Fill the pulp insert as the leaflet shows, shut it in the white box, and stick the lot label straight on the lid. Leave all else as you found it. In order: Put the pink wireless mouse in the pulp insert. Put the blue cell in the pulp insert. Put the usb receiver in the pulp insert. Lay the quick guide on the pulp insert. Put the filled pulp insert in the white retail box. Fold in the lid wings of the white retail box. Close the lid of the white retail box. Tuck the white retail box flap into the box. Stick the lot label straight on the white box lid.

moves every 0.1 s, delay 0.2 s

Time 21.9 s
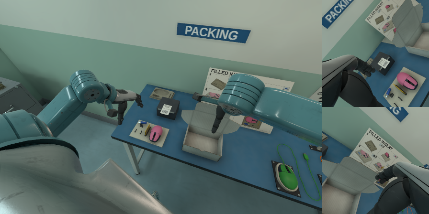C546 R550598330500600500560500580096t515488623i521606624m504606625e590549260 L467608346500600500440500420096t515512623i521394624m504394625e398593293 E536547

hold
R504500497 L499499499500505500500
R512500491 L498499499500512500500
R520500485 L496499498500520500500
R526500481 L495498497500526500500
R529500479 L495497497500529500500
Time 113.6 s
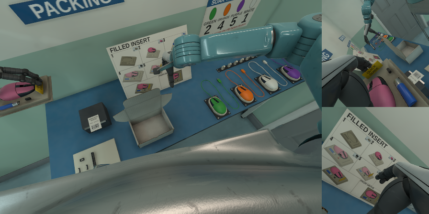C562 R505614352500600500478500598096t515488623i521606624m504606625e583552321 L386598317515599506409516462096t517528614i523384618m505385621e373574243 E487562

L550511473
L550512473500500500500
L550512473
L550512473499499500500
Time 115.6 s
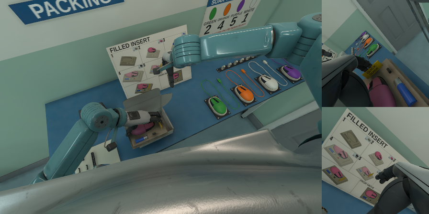C562 R505614352500600500478500598096t515488623i521606624m504606625e583552321 L482641304508600503410509458096t517528614i523384618m505385621e414609237 E487562

hold
hold
L499500500
hold
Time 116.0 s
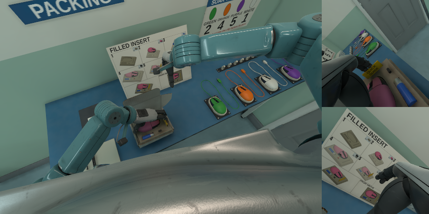C562 R505614352500600500478500598096t515488623i521606624m504606625e583552321 L486645307507600503409508458096t517528614i523384618m505385621e420610241 E487562

hold
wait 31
L498504506
L496508511500500499500
L496511512
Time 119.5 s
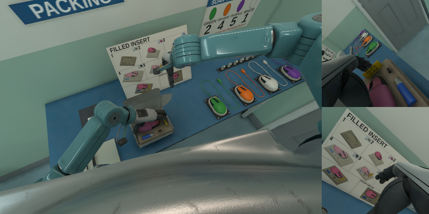C562 R505614352500600500478500598096t515488623i521606624m504606625e583552321 L486645307507600503409508458096t517528614i523384618m505385621e420610241 E487562

L497513509
L499512505501501500500
L501511502
L503510502
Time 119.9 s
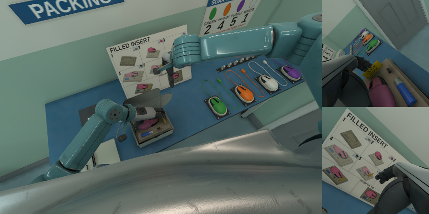C562 R505614352500600500478500598096t515488623i521606624m504606625e583552321 L485649312509600502410509458096t517528614i523384618m505385621e420609243 E487562

L503510501
L502512501
L501514500
L499517499501499498500
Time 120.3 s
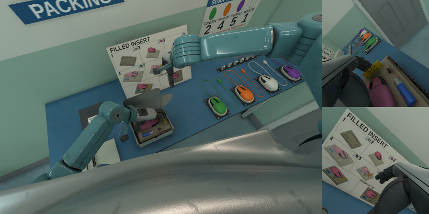C562 R505614352500600500478500598096t515488623i521606624m504606625e583552321 L486655313508600503409509459096t517528614i523384618m505385621e421609244 E487562

L498519499501499497500
L498519499502500497500
L499516499502500496500
L499513499502500496500
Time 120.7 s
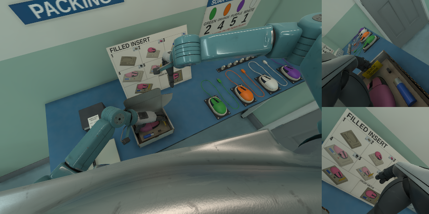C562 R505614352500600500478500598096t515488623i521606624m504606625e583552321 L485661313511599504410511459096t517528614i523384618m505385621e422610242 E487562

L498511500501500497500
L499507500
hold
hold
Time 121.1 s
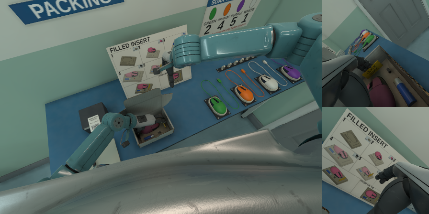C562 R505614352500600500478500598096t515488623i521606624m504606625e583552321 L485668312516598506410517459096t517528614i523384618m505385621e421610241 E487562

hold
hold
hold
L501499500
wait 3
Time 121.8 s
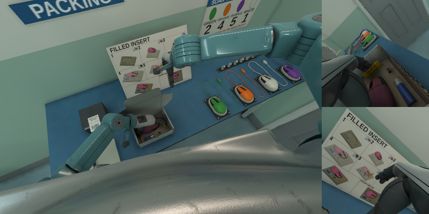C562 R505614352500600500478500598096t515488623i521606624m504606625e583552321 L485668313516599506410517459096t517528614i523384618m505385621e422610241 E487562

hold
L500500500t497490504i499520506m500513502
Lt500498501i500503502m500502501
Lt500501500i500499500m500499500
L501500500t500503498i500500499m500500499
Lt499503497i500501499m500500498
L500500500t499503497i500499498m500499498
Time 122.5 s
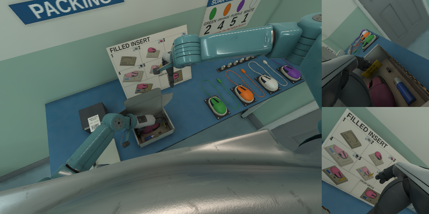C562 R505614352500600500478500598096t515488623i521606624m504606625e583552321 L486668312516598506410517459096t517529614i523380616m505382621e422610241 E487562

Lt499503497i499496497m500493495
Lt499503496i499496497m499493494
Lm499496496
L501500500t499502497
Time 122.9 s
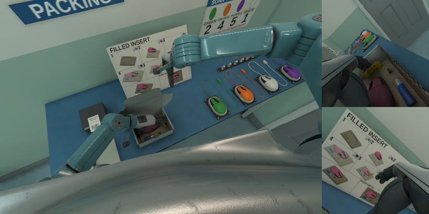C562 R505614352500600500478500598096t515488623i521606624m504606625e583552321 L486668313516598506410518459096t516532611i522379614m505378617e422610241 E487562

L502500501501500500500t500500499i499500500m499501500
L501498501501500498500t500497503i499503502m500502501
L500496500502500496500
L499494500503500495500t500497503m500501501
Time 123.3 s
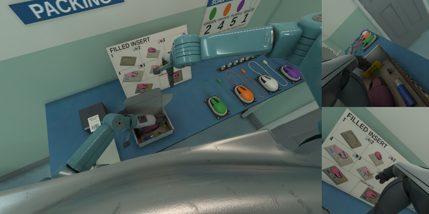C562 R505614352500600500478500598096t515488623i521606624m504606625e583552321 L486668313517598507410518459096t515532610i521377613m504378615e422610241 E487562

L499494499503500494500t500501499i500497498m500497498
L499493499503500493500t500501500i500497498
L499493499502500494500
L499494500t500499501m500499500
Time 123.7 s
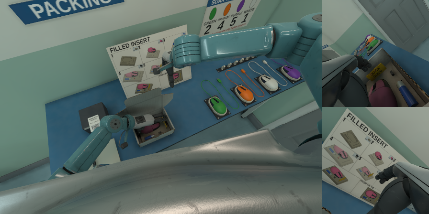C562 R505614352500600500478500598096t515488623i521606624m504606625e583552321 L486665313525596511412527460096t515530612i521378613m504378615e420610239 E487562

L499496501
hold
L500499500
hold
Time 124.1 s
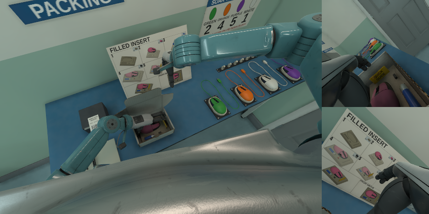C562 R505614352500600500478500598096t515488623i521606624m504606625e583552321 L486663313529595512414531461096t515530613i521377612m504376614e419610238 E487562

hold
L501492500
L503483501
L504475500
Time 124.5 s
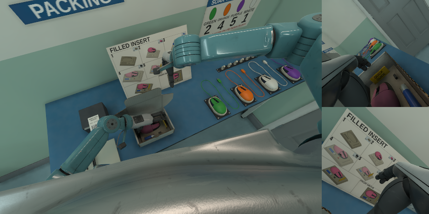C562 R505614352500600500478500598096t515488623i521606624m504606625e583552321 L486661313529595512414531461096t515530613i521377612m504376614e418610238 E487562

L504472498
L503473496e499500496
L503477496
L502486498
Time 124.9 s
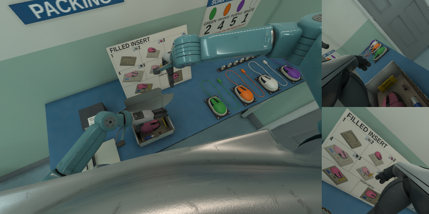C562 R505614352500600500478500598096t515488623i521606624m504606625e583552321 L488650312528595512413531461096t515530613i521377612m504376614e417610237 E487562

hold
hold
hold
hold
hold
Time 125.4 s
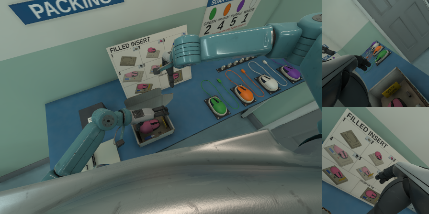C562 R505614352500600500478500598096t515488623i521606624m504606625e583552321 L488647312529595512414531461096t515530613i521377612m504376614e417610237 E487562

Lt500499501i500502503m500501501
Lt502494505i500508507m500505504
Lt502489508i500513510m500511508
Lt499485508i500514508m500512508
Lt501488505i500511505m500512507
Lt499493503m500508504
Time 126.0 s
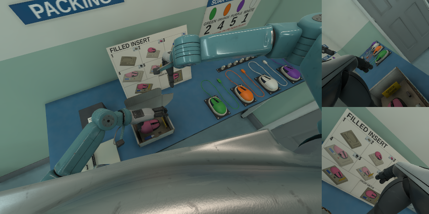C562 R505614352500600500478500598096t515488623i521606624m504606625e583552321 L488647312529595512414531461096t517522619i521386620m504384620e417610237 E487562

Li500502501
hold
hold
hold
hold
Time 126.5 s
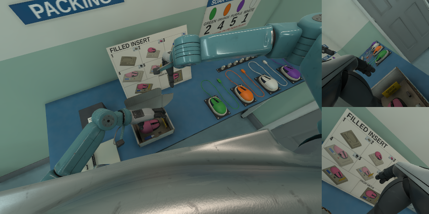C562 R505614352500600500478500598096t515488623i521606624m504606625e583552321 L488647312529595512414531461096t515512623i521394624m504394625e417610237 E487562

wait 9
R508500494t500501501i500499501m500498500 L496493494500504500500t500494501i500505501m500502500
R516500487t500507501i500493501m500493500 L492485488500508501500t500488501i500511501m500507500
R523500481t500511501i500488501m500488500 L487478482500511501500t500485501i500515501m500512500
R527501478t500515501i500486501m500488500 L484475479500513501500t500487500i500513500m500512500
R530501476t500513500i500488500m500488500 L478476478499514501500t500488500i500512500m500512500
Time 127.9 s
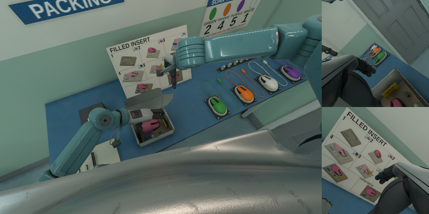C562 R508614350500600500478500598096t515491624i521603625m504604625e586552319 L486644309529595511411531466093t515506624i521400625m504396625e414609237 E487562

R531500476t500512500i500489500m500488500 L472479479499516501500t500487500i500512500m500512500
R530500476t500513500i500490500m500488500 L466485482499516501500t500493500i500511500m500512500
R527500478t500511500i500489500m500488500 L461492486499516501500t500495500i500505500m500512500
R522500482t500504500i500495500m500495500 L458498493499516501500t500497500i500504500m500505500
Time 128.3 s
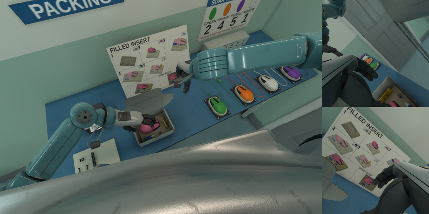C562 R521614340500600500478499598065t515507624i521586626m504588625e599552312 L477634300528596505406529484060t515490624i521417625m504412625e402604237 E487562

R517500487t500502500i500496500m500495500 L458502499499516501500t500497500m500505500
R509501493i500497500m500499500 L460504504500515501500t500497500
Rt500510499i500492499m500496499 L463506507500513501500t500495499i500504499
R500500500t500500499i500499500m500499500 L470506507500510502500t500499500i501500500
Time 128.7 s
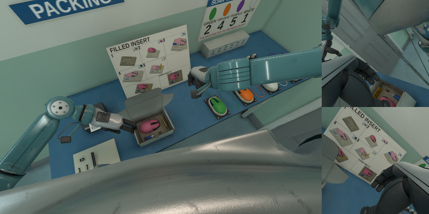C562 R531614332500600500478500598046t515516624i521577626m504577625e608551304 L460632296527596498404527507046t515484624i521424625m505423625e392597239 E487562

Rt500499500i500502500 L479505506500508501500i500499500
Rt500497500 L489503503t500501501
hold
hold
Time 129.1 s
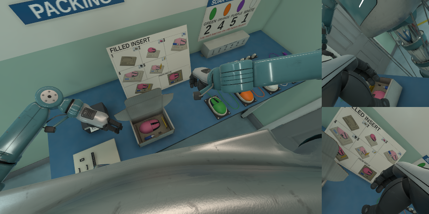C562 R531614331500600500478500598041t515519624i521573625m504575625e609550303 L447635298525597494406526522042t515482624i521425625m505425625e390593244 E487562

hold
L500500500
R500501499
R499502497498500501500
R498503495496500502500
R498505493494501502500
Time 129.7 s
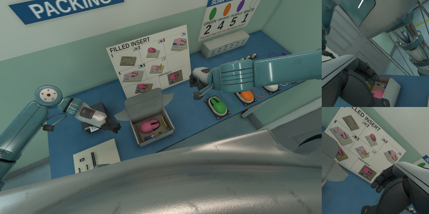C562 R531614331500600500478500598042t515518624i521575625m504575625e609551304 L446635299525597494406526523042t515482625i521425625m505425625e390593244 E487562

R497507490492501503500
R495507488489502504500
R494507485487502505500
R493507483486503506500
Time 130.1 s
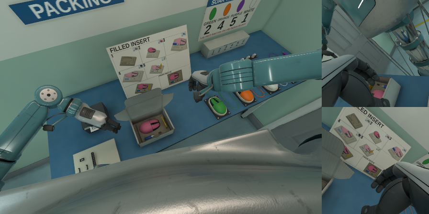C562 R530616327497600491479508597042t515518624i521575625m504575625e609551303 L446635299525597494406526523042t515482625i521425625m505425625e390593244 E487562

R491507480484504508500
R489505478482504509500
R488503477481505510500e503506495
R486499477479507512500e503507494
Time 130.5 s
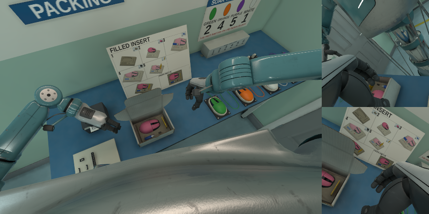C562 R526619319487595471482526595042t515518624i521575625m504575625e609552303 L446635299525597494406526523042t515482625i521425625m505425625e390593244 E487562

R484496477477508513500e503506495
R481491479477510514500
R479486482476512515500
R478482486475513517500
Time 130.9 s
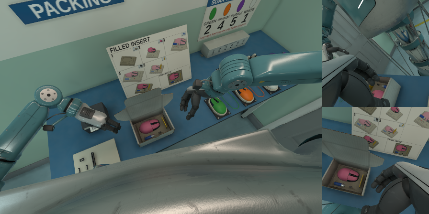C562 R518618307465575444484554582042t515518624i521575625m504575625e611554301 L446634299525597494406526523042t515482625i521425625m505425625e389593244 E487562

R477477491474515518500
R478473498473518518500
R479470506473521519500
R481468515473523519500
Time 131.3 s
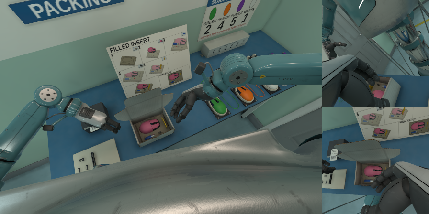C562 R509609302440544433483575564042t515518624i521575625m504575625e612555299 L446634299525597494406526523042t515482625i521425625m505425625e389593244 E487562

R484467525472524519500
R489468534472526518500
R495471543472529518500
R502475550472531517500
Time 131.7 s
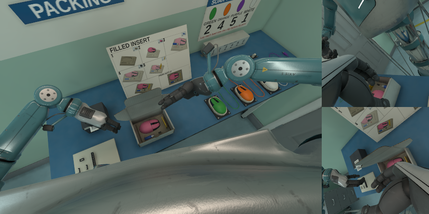C562 R500594308414498449476590537042t515518624i521575625m504575625e613557297 L446634299525597494406526523042t515482625i521425625m505425625e389593245 E487562

R511481556471532516500e504504492
R519489560470533515500e504503492
R527498562470534513500e504503492
R534507560470534511500e504503492 L500500500
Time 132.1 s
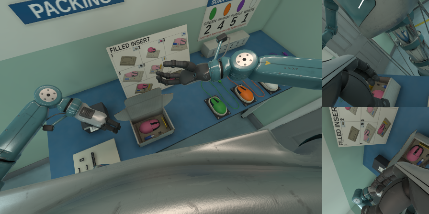C562 R500581331407463499463592512042t515518624i521575625m504575625e615559293 L446634299525597494406526523042t515482625i521425625m505425625e389593244 E487562

R541515555469534510500e504502492
R547523549469534510500e504502492
R551531541469533509500e504502493
R553538532468532507500e504502493
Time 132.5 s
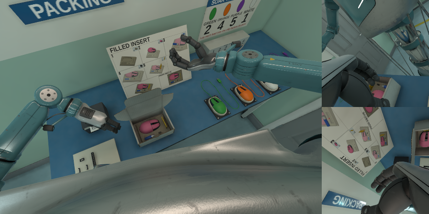C562 R518585362434464566446584492042t515518624i521575625m504575625e617561289 L446635299525597494406526523042t515482625i521425625m505425625e390593244 E487562

R552541522467530506500e503502493
R550542511467528506500e503501493
R548543501467527506500e503500494
R544543492467525506500e503500494
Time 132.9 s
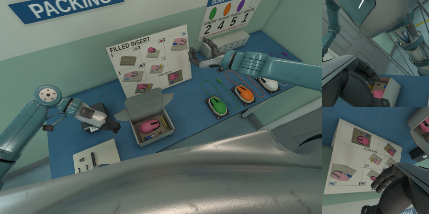C562 R540600375470493595433573484042t515518624i521575625m504575625e618561287 L446634299525597494406526523042t515482625i521425625m505425625e389593244 E487562

R538540484468523506500e503500494
R532536478469521507500e503500494
R526532473470519507500e503500495
R521527470471517507500e503500494
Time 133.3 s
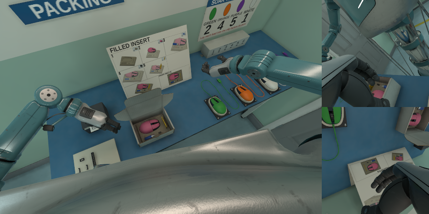C562 R560620372504539592420557480042t515518624i521575625m504575625e620561284 L446635299525597494406526523042t515482625i521425625m505425625e389593244 E487562

R516521469472515507500e502499496
R511516468474513508500e502499496
R506512469476511508500e502499496
R503507471477510508500e501501497
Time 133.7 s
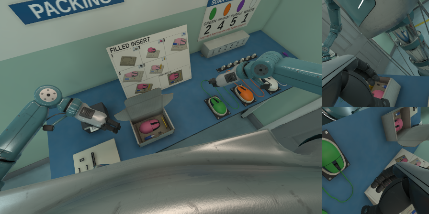C562 R570633359518575564410539481042t515518624i521575625m504575625e621561282 L446635299525597494406526523042t515482625i521425625m505425625e389593244 E487562

R501503473479509508500
R499501475482507508500
R499499478484506508500
R498497481485505508500
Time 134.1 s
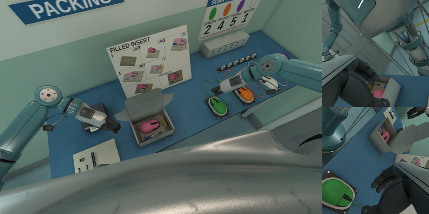C562 R571638344515593533403521485042t515518624i521575625m504575625e622560280 L446635299525597494406526523042t515482625i521425625m505425625e389593244 E487562

R497496485487504507500
R497496488490503505500
R497496490492503504500
R498496492494502504500
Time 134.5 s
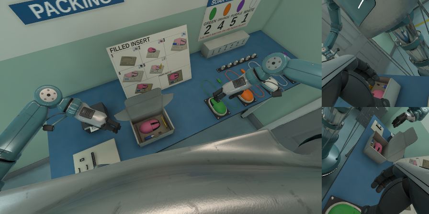C562 R570636335505600509401506490042t515518624i521575625m504575625e622559279 L446635299525597494406526523042t515482625i521425625m505425625e389593244 E487562

R499497494495501503500
hold
hold
R499500500
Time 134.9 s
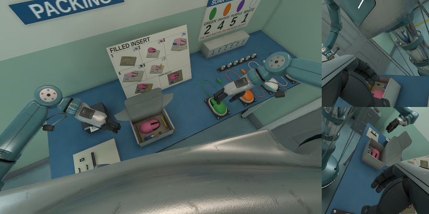C562 R569635331500600501400500492042t515518624i521575625m504575625e623559279 L446635299525597494406526523042t515482625i521425625m505425625e389593245 E487562

hold
R500500500
hold
hold
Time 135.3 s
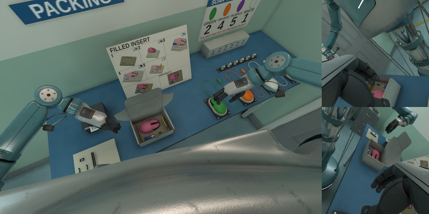C562 R569635331500600500400500492042t515518624i521575625m504575625e623559279 L446635299525597494406526523042t515482625i521425625m505425625e389593244 E487562

hold
R501500500
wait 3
R490500500499494502500
R479500501498487503500
R469500502497481504500
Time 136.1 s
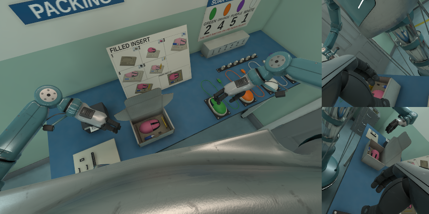C562 R569635331500600500400500491042t515518624i521575625m504575625e623559279 L446635299525597494406526523042t515482625i521425625m505425625e389593245 E487562

R463500502496477505500
R460500502496474506500
R459500502496474506500
R459500503496474506500
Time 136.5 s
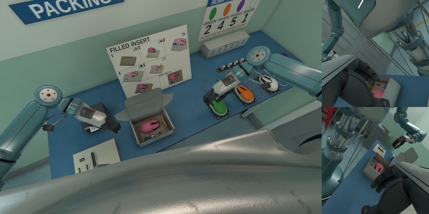C562 R552635332493599493410490457042t515518624i521575625m504575625e610573289 L446635299525597494406526523042t515482625i521425625m505425625e389593245 E487562

R459500503496475506500
R460500502496475506500
R462500502496476505500
R468500502497480504500
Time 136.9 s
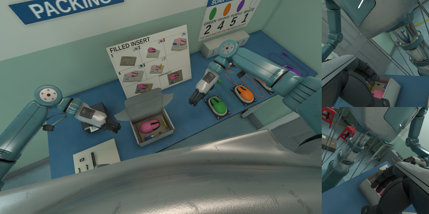C562 R537635332488598484430481431042t515518624i521575625m504575625e596580300 L446635299525597494406526523042t515482625i521425625m505425625e389593244 E487562

R476500501498485503500
R488500500
R496500500500498501500
hold
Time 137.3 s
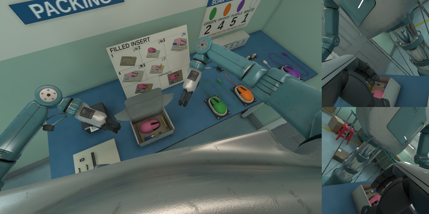C562 R525635333488597477452474416042t515518624i521575625m504575625e578582309 L446635299525597494406526523042t515482625i521425625m505425625e390593244 E487562

hold
R490500501 L505500508
R480500502 L511500515
R477500506 L510499520
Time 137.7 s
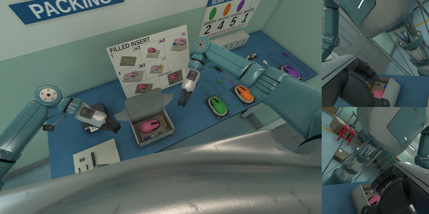C562 R524635333487596477453474416042t515518624i521575625m504575625e576582310 L446635299525597494406526523042t515482625i521425625m505425625e389593245 E487562

R480500509 L506500521
R484500512 L502500519
R488500513 L499500518
R489499511 L500500516500500501500
